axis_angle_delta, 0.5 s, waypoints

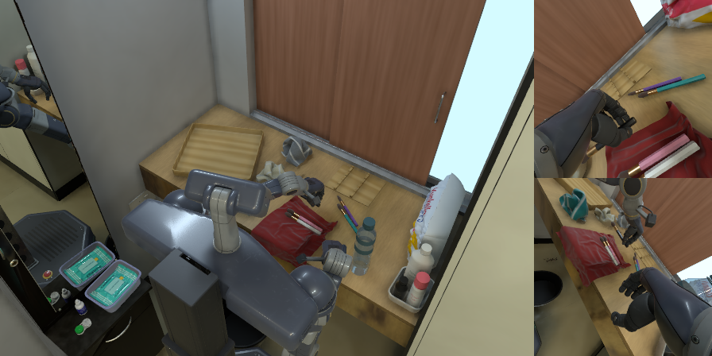R 368 -107 914, 7 5 -100, 85 53 9, 40, tips 15 19 124, 21 74 126, 4 74 125, -12 75 122, -28 77 109. L 612 89 867, 12 -2 -99, -98 15 -12, 10, tips 16 -32 125, 21 -57 126, 5 -57 125, -13 -54 122, -28 -53 109. Base. Camera -453 -498 2235, 55 43 -72, 60 -80 -1

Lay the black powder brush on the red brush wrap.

right position: 0.0 0.0 0.0; thumb: 0.0 0.0 0.0; index: 0.0 0.0 0.0; middle: 0.0 0.1 0.1; ring: 0.0 0.0 0.0; little: 0.0 0.0 0.0
left position: -7.6 -3.8 -0.1; rotation: -0.14 -0.99 0.06 21.9; gripper: 0.0; thumb: 0.1 -1.6 -0.5; index: -0.1 1.0 -0.3; middle: -0.1 0.2 -0.1; ring: 0.0 0.2 -0.1; little: 0.0 0.0 0.0
base: 0.0 0.0 0.0
